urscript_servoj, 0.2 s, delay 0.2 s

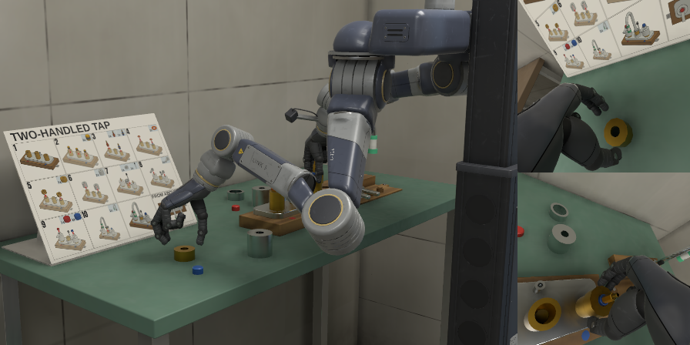R joints 17 79 -97 113 49 -114 129, 400 -75 105, 0 0 -100, 80 -60 0, 47, tips 15 15 125, 24 77 125, 6 78 126, -10 41 60, -22 40 55. L joints 107 42 -95 118 22 -77 37, 389 401 46, 0 0 -100, -86 -51 0, 59, tips 15 -10 124, 24 -83 125, 7 -84 125, -10 -40 66, -21 -39 59. Torso joints 574. Base. Camera -678 1372 487, 65 -74 -20, -75 -66 0
servoj([0.2905, 1.3710, -1.6901, 1.9740, 0.8541, -1.9827, 2.2475]) # right
rq_move(130) # right
set_thumb([0.015, 0.015, 0.125]) # right
set_index([0.024, 0.077, 0.125]) # right
set_middle([0.006, 0.078, 0.126]) # right
set_ring([-0.010, 0.041, 0.060]) # right
set_little([-0.022, 0.040, 0.055]) # right
servoj([1.8624, 0.7413, -1.6647, 2.0550, 0.3914, -1.3379, 0.6371]) # left
rq_move(99) # left
set_thumb([0.015, -0.010, 0.124]) # left
set_index([0.024, -0.083, 0.125]) # left
set_middle([0.007, -0.084, 0.125]) # left
set_ring([-0.010, -0.040, 0.066]) # left
set_little([-0.021, -0.039, 0.059]) # left
set_torso([0.574])
set_base([0.000, 0.000, 0.0000])

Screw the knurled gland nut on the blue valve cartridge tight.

servoj([0.4757, 1.3855, -1.7417, 2.1242, 0.7072, -1.7172, 1.8491]) # right
rq_move(131) # right
set_thumb([0.015, 0.016, 0.125]) # right
set_ring([-0.010, 0.040, 0.065]) # right
set_little([-0.021, 0.039, 0.059]) # right
servoj([1.8627, 0.7415, -1.6645, 2.0571, 0.3913, -1.3397, 0.6377]) # left
rq_move(100) # left
set_base([0.000, 0.000, 0.0001])
